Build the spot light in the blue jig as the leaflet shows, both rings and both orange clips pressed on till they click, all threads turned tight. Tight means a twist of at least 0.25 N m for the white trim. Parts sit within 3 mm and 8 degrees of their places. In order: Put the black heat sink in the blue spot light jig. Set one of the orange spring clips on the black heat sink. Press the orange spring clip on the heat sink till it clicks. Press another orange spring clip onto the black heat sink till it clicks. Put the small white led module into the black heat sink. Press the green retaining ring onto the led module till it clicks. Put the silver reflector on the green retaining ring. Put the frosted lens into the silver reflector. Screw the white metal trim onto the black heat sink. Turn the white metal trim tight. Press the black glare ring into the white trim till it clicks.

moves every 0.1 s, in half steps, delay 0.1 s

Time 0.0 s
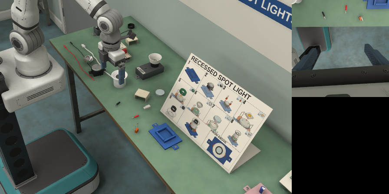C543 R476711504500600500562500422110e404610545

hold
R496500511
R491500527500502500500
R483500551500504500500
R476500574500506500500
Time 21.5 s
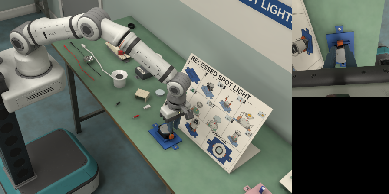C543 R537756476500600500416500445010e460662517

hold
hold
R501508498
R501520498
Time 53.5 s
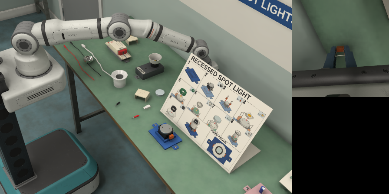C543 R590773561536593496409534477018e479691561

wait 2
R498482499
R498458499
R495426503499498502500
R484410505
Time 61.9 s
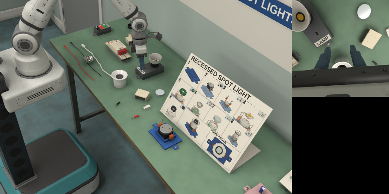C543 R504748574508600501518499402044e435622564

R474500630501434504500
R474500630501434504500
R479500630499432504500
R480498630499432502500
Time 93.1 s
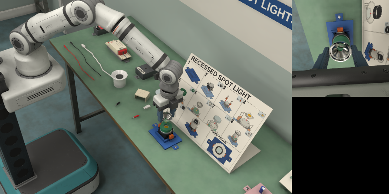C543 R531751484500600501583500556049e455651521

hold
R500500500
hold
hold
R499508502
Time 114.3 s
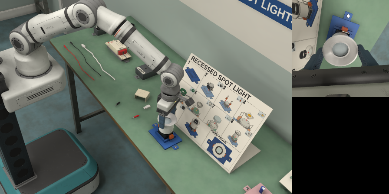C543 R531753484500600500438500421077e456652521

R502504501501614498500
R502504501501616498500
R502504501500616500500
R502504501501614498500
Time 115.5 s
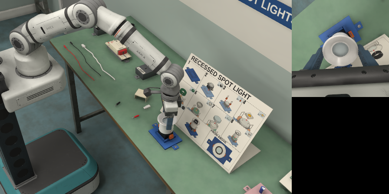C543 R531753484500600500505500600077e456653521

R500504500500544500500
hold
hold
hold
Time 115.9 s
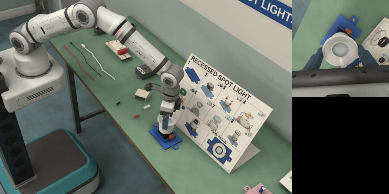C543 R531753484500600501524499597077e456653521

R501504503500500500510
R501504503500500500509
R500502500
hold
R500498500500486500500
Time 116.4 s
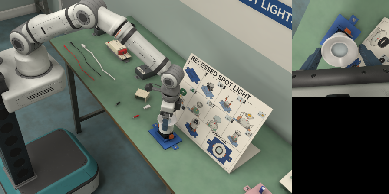C543 R531754484500600501524499597087e456653521

R500500500500460500500
R500500500500432500500
R500498500500408500500
R500498500500394500500
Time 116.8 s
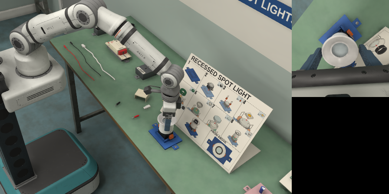C543 R531753484500600500489500599086e456653521

R500498500500388500500
R500498500500388500500
R500498500500388500500
R500500500502388501500
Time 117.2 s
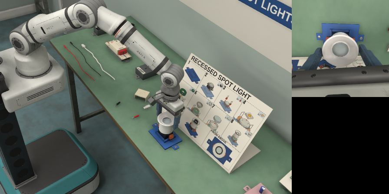C543 R531753484500600500427500569086e456652521

R500500500502390501500
R500500500500390500500
R500498500500388500500
R500498500500388500500
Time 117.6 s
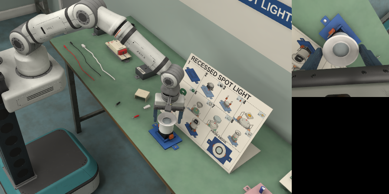C543 R531753484500600500400500495086e456652521

R500500500500388500500
R500500500500388500500
R500498500500390500500
R498498499500390500500
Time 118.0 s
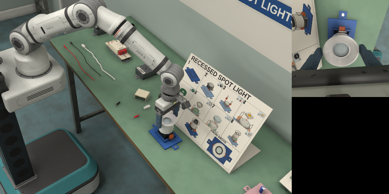C543 R531753484500600500435500424086e456652521

R498500499500388500500
R500500500499388502500
R500500500499388502500
R500498500500388500500
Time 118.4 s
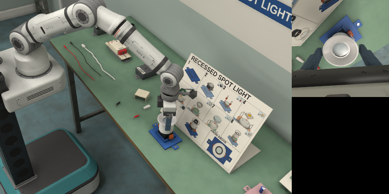C543 R531753484500600500520500402086e456652521

R500498500500390500500
R500498500500400500500
R499500502500416500500
R500500500500442500495
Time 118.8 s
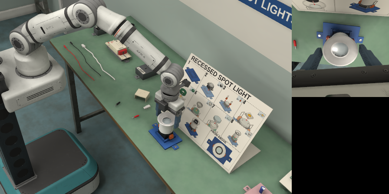C543 R531753484500600500577500436086e456652521

R500500500500472500500
R500500500
R500500500500500500495
R500498500500502500495
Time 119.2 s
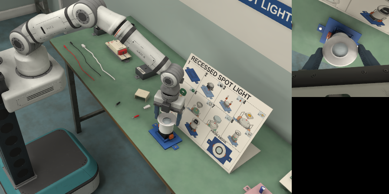C543 R531753484500600500591500459081e456652521

R500500500500502500495
R500500500500500500500
R500500500500500500495
R500502500500514500500
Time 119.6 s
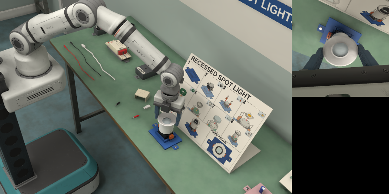C543 R531753484500600500591500459077e456652521

R500504500500540500500
R500506500500570500500
R500506500500594500500
R500506500500608500500
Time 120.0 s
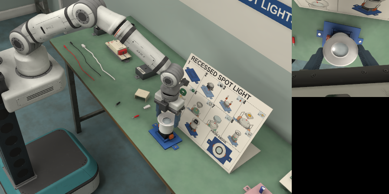C543 R531753484500600500571500430077e456652521

R500506500500612500500
R500506500500612500500
R500506500500612500500
R499506502500614500500
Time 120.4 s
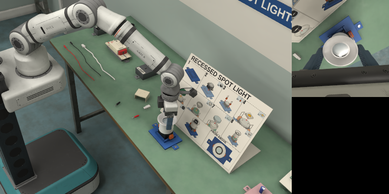C543 R531753484500600500489500401077e456652521

R499506502500614500500
R499506502500612500500
R499506502500612500500
R499506502500612500500
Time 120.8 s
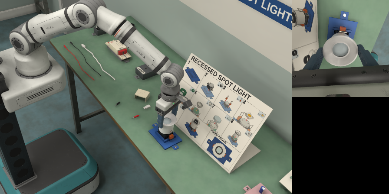C543 R531753484500600500420500440077e456652521

R499506502500614500500
R501506503500614500500
R501506503500612500500
R501506503501612498500
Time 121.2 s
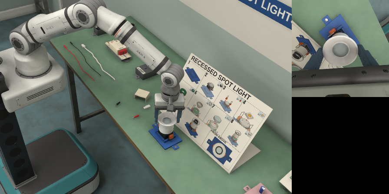C543 R531753484500600500401500516077e456653521

R501506503501612498500
R501506503501614498500
R501506503500614500500
R501506503500612500500
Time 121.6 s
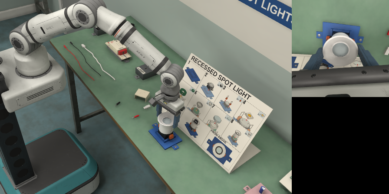C543 R531753484500600500444500583077e456652521

R502506501500612500500
R502506501500604500500
R502506501500586500500
R502506501500558500500
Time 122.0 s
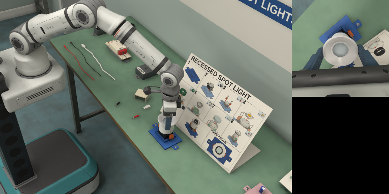C543 R531753484500600500513500599077e456652521

R502506501500528500500
hold
hold
R502506501500500500510
R502506501500500500508
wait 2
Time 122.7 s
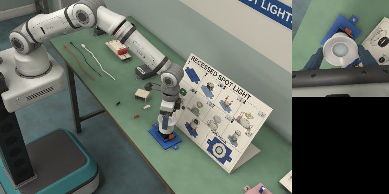C543 R531753484500600500525500597077e456652521

hold
hold
hold
hold
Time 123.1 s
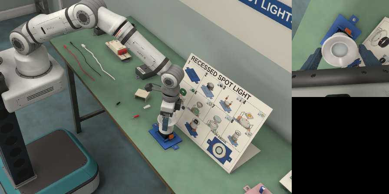C543 R532754484500600500525500597085e457653521

R498498499500496500500
R500500500500474500500
R500500500500446500500
R500498500500418500500
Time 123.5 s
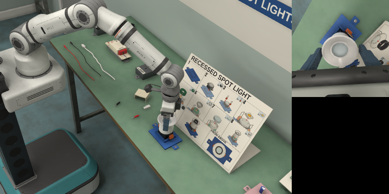C543 R531754484500600500506500600085e456653521

R500498500502398501500
R500498500502390501500
R500500500500388500500
R500500500500388500500
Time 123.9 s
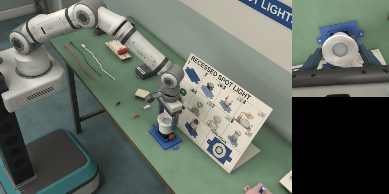C543 R531753484500600500443500582085e457653521

R500498500500388500500
R500500500500390500500
R500500500500390500500
R500498500502388501500
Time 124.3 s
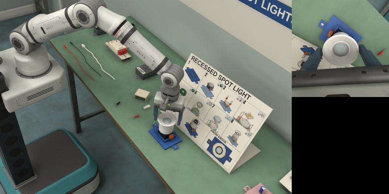C543 R531753484500600500400500506085e456652521

R500498500502388501500
R498500499500388500500
R500500500500388500500
R500498500500388500500
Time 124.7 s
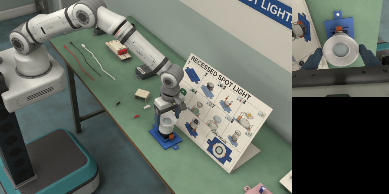C543 R531753484500600500427500431085e456652521

R500498500500388500500
R500498500500388500500
R500500500500390500500
R500500500500390500500
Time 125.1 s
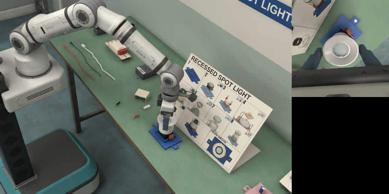C543 R531753484501600500500500400085e456652521

R500500500500388500500
R500498500500388500500
R500498500500392500500
R500498500500406500500
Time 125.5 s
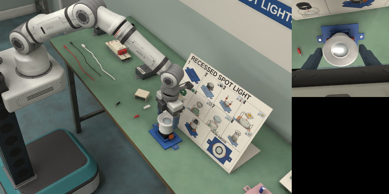C543 R531753484500600501572500430085e456652521

R500500500500426500495
R500500500500458500500
hold
R500498500500498500495
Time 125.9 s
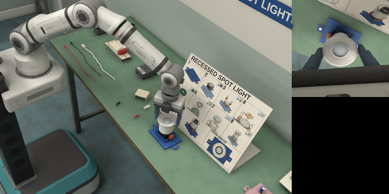C543 R531753484500600501591500459080e456652521

hold
R500500500500500500495
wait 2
R500500500500506500500
R500502500500528500500
R500506500500554500500
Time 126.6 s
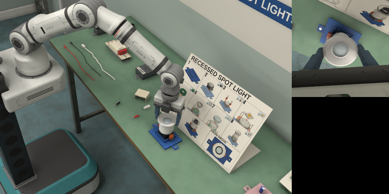C543 R531753484500600501590500456077e456652521

R500506500500582500500
R500506500499602502500
R500506500499610502500
R499506502500612500500
